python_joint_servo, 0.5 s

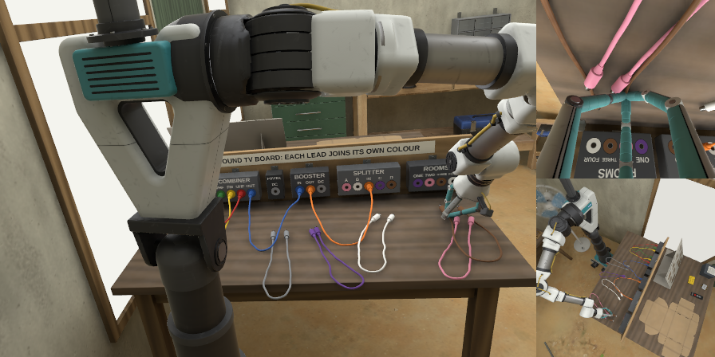R joints 74 73 -117 89 86 -12 -62, 586 -511 14, 54 21 -82, 8 95 29, 0, tips 0 -5 201, 5 4 201, -4 3 201. Torso joints 486. Base. Camera -497 -338 616, 87 29 -40, 27 -96 -11
arm.servo_j([1.287, 1.269, -2.045, 1.556, 1.494, -0.212, -1.078])
arm.gripper.move(0.000)
arm.move_thumb(0.000, -0.005, 0.201)
arm.move_index(0.005, 0.004, 0.201)
arm.move_middle(-0.004, 0.003, 0.201)
torso.move(0.486)
base.move(0.000, 0.000, 0.000)

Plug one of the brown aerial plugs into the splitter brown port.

arm.servo_j([1.327, 1.273, -2.066, 1.561, 1.552, -0.254, -1.162])
arm.gripper.move(0.035)
arm.move_thumb(0.000, -0.027, 0.199)
arm.move_index(0.021, 0.012, 0.199)
arm.move_middle(-0.019, 0.011, 0.199)
